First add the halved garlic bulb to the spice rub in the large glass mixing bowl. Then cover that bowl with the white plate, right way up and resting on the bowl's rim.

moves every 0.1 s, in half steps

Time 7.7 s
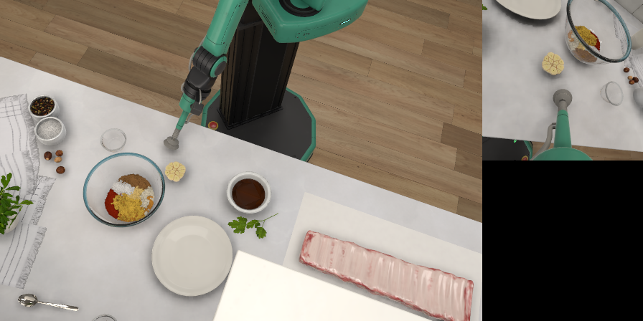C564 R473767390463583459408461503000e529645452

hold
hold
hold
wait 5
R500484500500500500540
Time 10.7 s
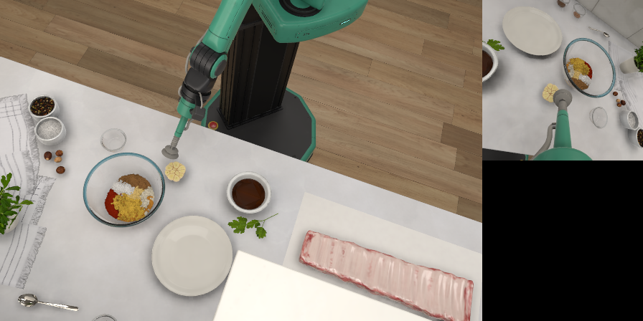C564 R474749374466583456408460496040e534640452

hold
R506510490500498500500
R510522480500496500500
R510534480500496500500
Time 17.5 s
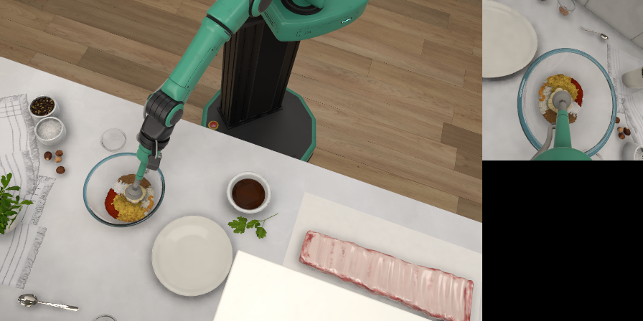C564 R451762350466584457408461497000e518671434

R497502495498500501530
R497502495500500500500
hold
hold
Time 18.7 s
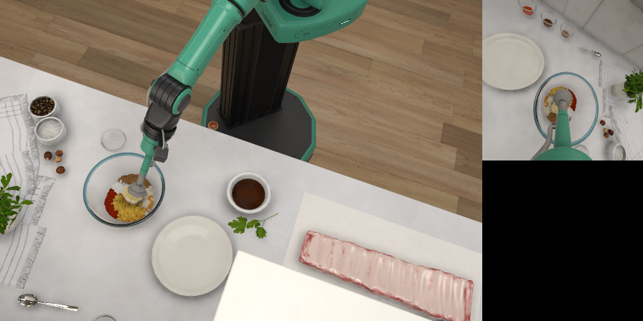C564 R459740343469584456408462492040e524660436

R582460445505484496500
R588486439506482495500
R588504439509482496500
R587522442509484496500
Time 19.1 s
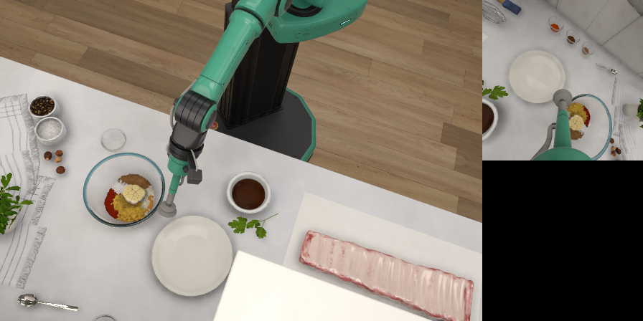C564 R478738330477588458409465478040e530664430

R581540447508486494500
R569560455506486495500
R550576467505490497500
R530574479504494498500
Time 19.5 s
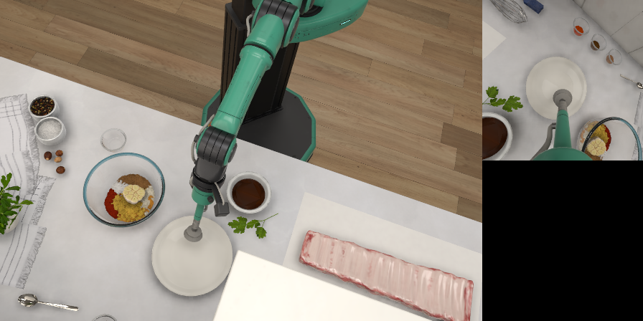C564 R491750321483590461410470469040e534678421

R515560490
R505538497
R501520502
R501506502500498500500
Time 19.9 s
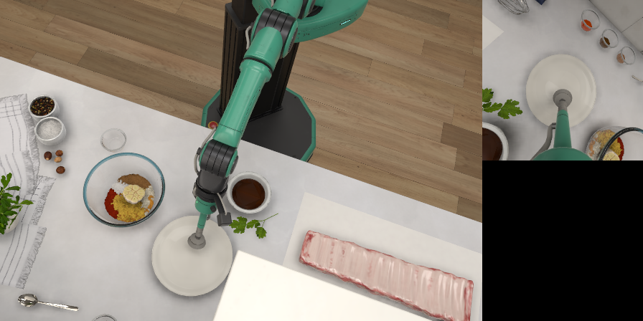C564 R492760320484591461410470468040e534685419

R501500502
hold
hold
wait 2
R500514504
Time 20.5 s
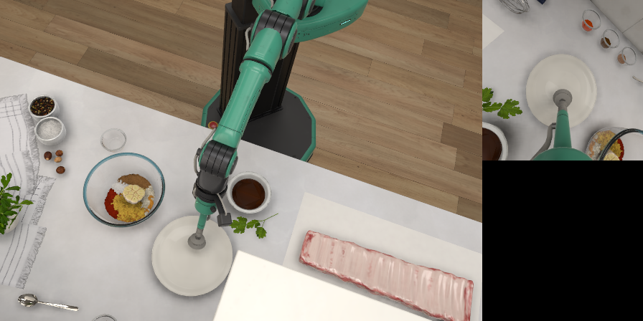C564 R493761320484591461410470467040e534686419

R500530504
R500540504502502499500
R499538503
R499530498
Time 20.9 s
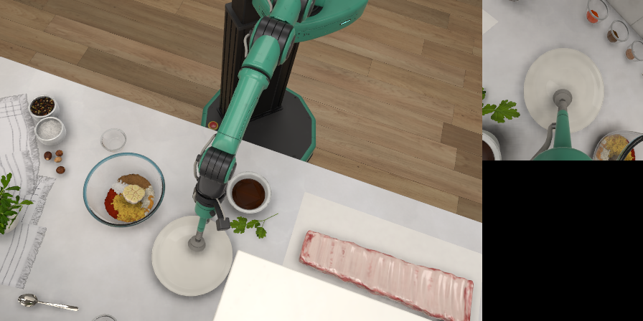C564 R492769320484591462410471468040e534691418

R497522495500500500460
R498520496
R500518500502500499500
R502514504
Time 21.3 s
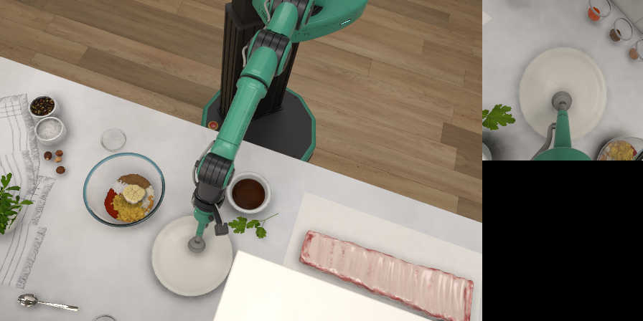C564 R492772318484591462410471468000e533701417

hold
hold
hold
hold
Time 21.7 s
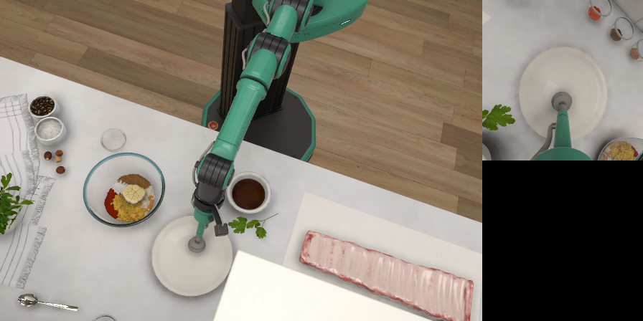C564 R492772318484591462410471468000e533702417

hold
hold
hold
R503510512502500499500
R506510517504500498500
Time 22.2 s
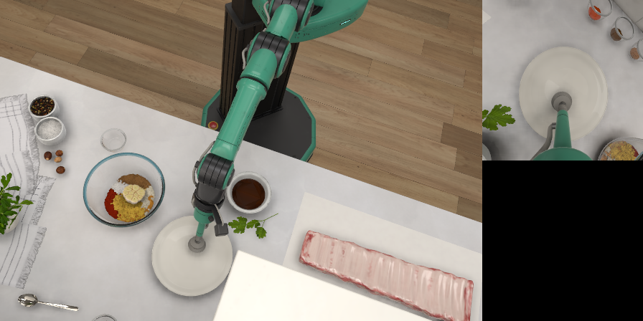C564 R492772319484591463410471468000e533700417

R510508524507500497500
R512510530509498496500
R513510531509498496500
R513510531507500497500
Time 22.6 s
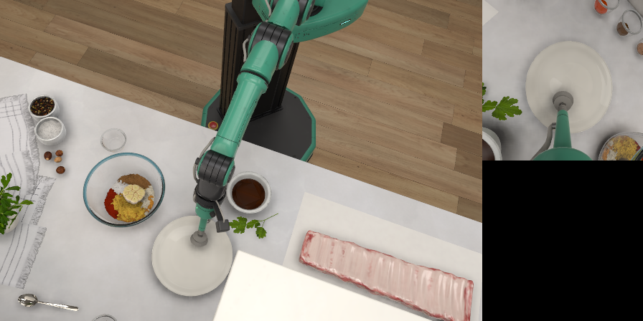C564 R494772323487593467409475466000e533693418

R510510526
R508510521504500500500
R504512513
R500512504504500498500
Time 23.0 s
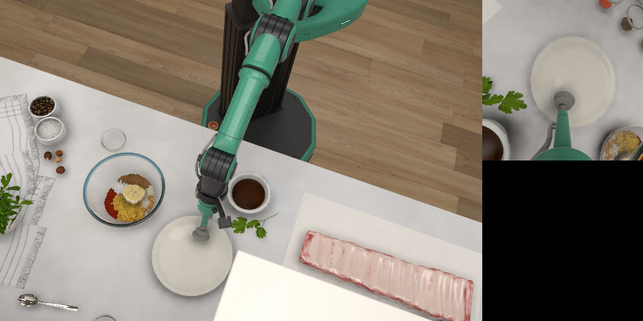C564 R495772326487594469409476465000e534689419

R500512500
R499510498
R500510500
hold
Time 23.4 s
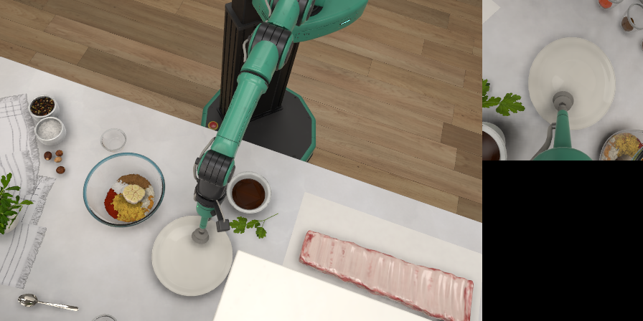C564 R494772324488594470409477465000e533695418

hold
hold
hold
hold
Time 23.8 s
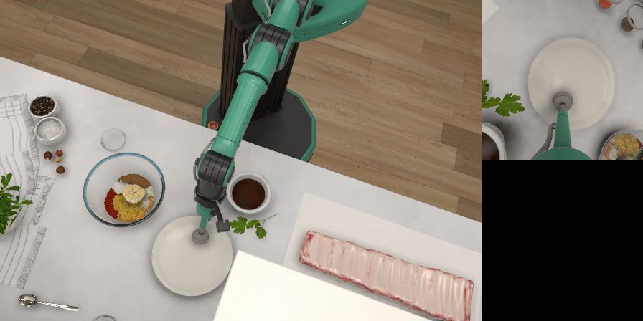C564 R494772324487594470409477465000e533695418

hold
hold
hold
hold
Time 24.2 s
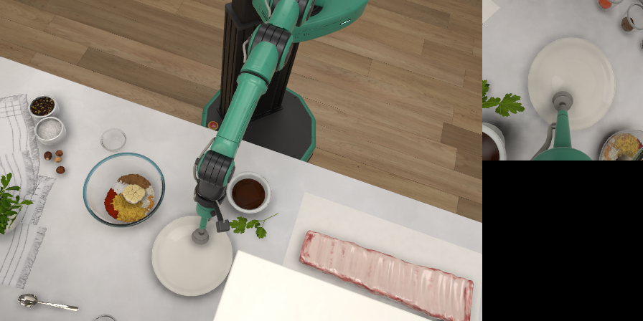C564 R494772324487594470409477465000e533695418

hold
hold
R502508504500500500500
R500508500
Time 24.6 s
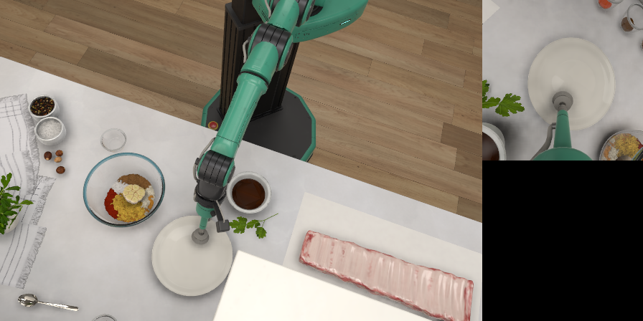C564 R494772324487594469409477465000e533696418

R498508496498500501500
R497508495496500502500
R497506493
R495500489495500503500
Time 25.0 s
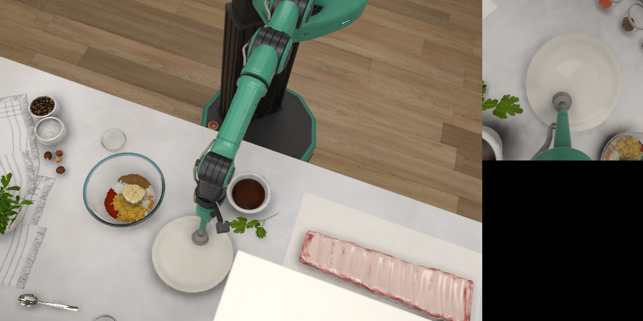C564 R494773323487594469409476465000e533700417

R494500487
R494500487494500501500
hold
R496500491496500502500
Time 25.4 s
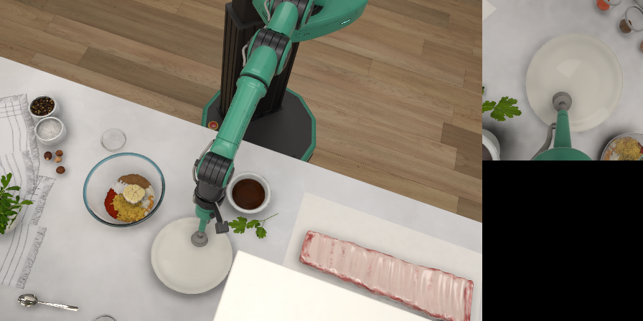C564 R493773322487594467409475466000e533700418

R497500493
hold
hold
hold
hold
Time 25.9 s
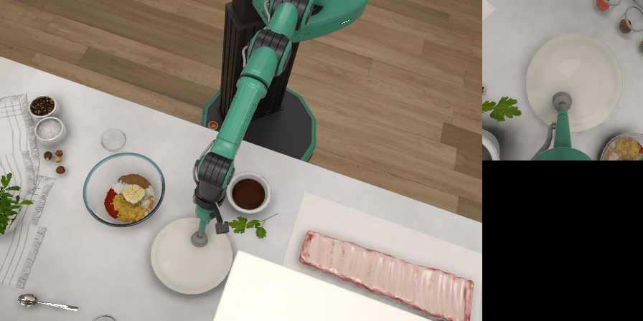C564 R493773322487594467409475466000e533701417

hold
hold
R497498493
R497488493e501482502
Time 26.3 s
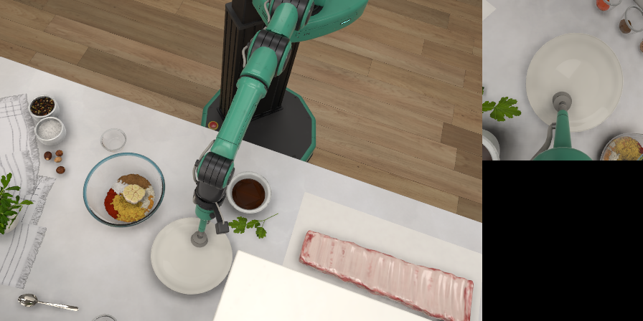C564 R493773322487594468409475466000e533701417

R497474493e500464500
R497456493e500450500
R497446495e500442500
R497438495495500503500
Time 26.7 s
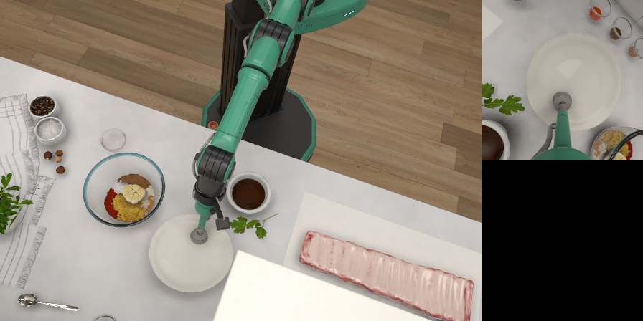C564 R493763322486593467409475466000e533692417

R497460495
hold
hold
hold
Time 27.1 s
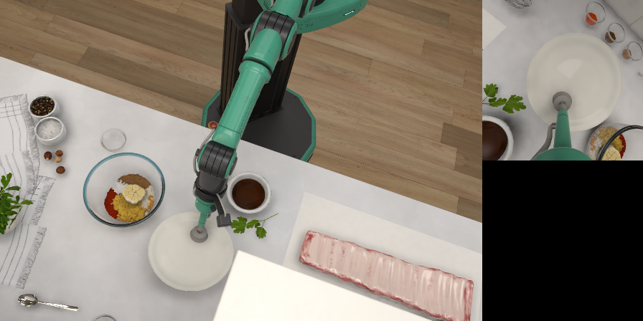C564 R493761322486593467409474466000e533686418

hold
hold
hold
hold
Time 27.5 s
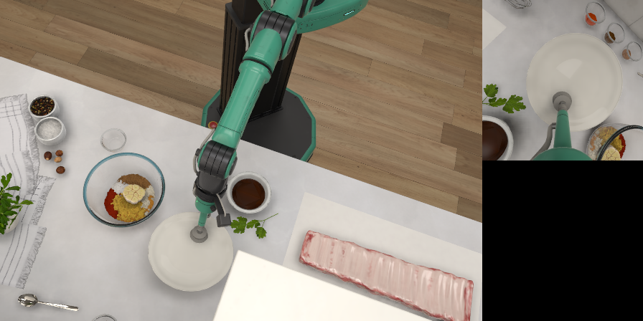C564 R493760322486593467409474466000e533686418

hold
hold
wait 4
R504494513
R510492526498500501500
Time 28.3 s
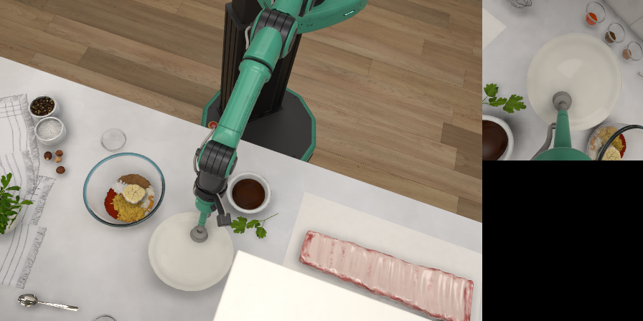C564 R493761322486593467409474466000e534681418

R513488531
R513492531500500500500
R507492519
hold
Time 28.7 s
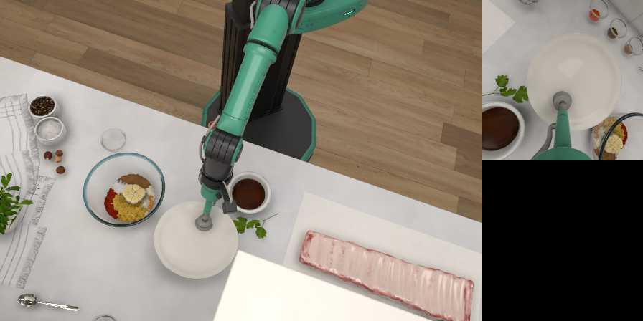C564 R496759329486593467409474466000e535668421

hold
hold
hold
hold
R498494501
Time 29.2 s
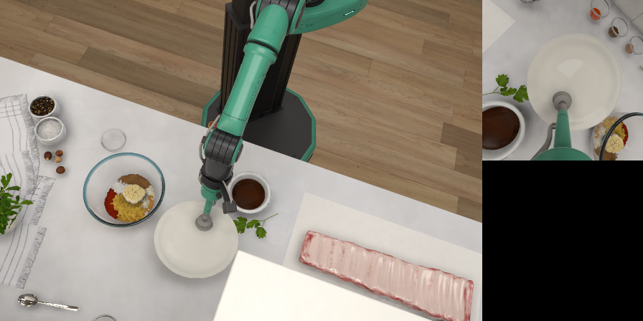C564 R496759329486594467409475466000e535668421

R499494503
hold
hold
hold
hold
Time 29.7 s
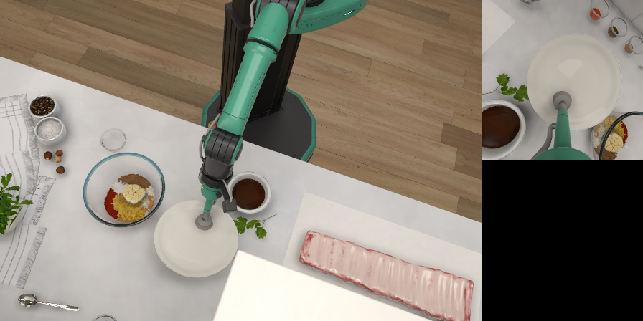C564 R496759330486593467409474466000e535668421

R499494498
R499484498
R500468500e500480500
R500472500e499480498
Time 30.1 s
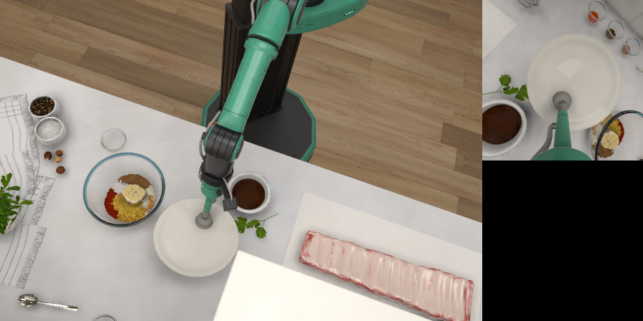C564 R496754329486593467409474466000e535666422

R500480500e498482496
R500490500e498484496
R499484498e498480496
R498480501e498478496
